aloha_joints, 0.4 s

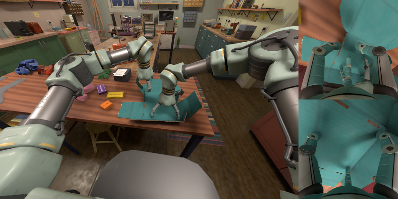R joints 114 8 -126 93 -84 70 49, 496 -24 15, 1 0 -100, -100 -3 -1, 142, tips 0 -80 147, 71 40 146, -71 40 146. L joints 97 21 -87 76 -128 111 -10, 609 103 98, 15 -2 -99, 86 -49 15, 40, tips 0 28 147, 24 -14 146, -24 -14 146. Torso joints 285. Base. Camera 107 12 465, 73 11 -68, 14 -99 0
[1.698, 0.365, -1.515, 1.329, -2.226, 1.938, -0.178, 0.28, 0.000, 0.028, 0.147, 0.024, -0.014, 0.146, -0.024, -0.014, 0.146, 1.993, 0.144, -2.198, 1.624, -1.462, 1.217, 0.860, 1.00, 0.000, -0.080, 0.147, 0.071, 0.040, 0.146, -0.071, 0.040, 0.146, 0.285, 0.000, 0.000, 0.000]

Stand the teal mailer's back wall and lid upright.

[1.639, 0.420, -1.473, 1.450, -2.293, 1.962, -0.045, 0.18, 0.000, 0.019, 0.147, 0.018, -0.010, 0.146, -0.018, -0.011, 0.146, 1.999, 0.148, -2.193, 1.632, -1.454, 1.229, 0.821, 0.94, 0.000, -0.080, 0.147, 0.060, 0.044, 0.148, -0.064, 0.033, 0.149, 0.285, 0.000, 0.000, 0.000]
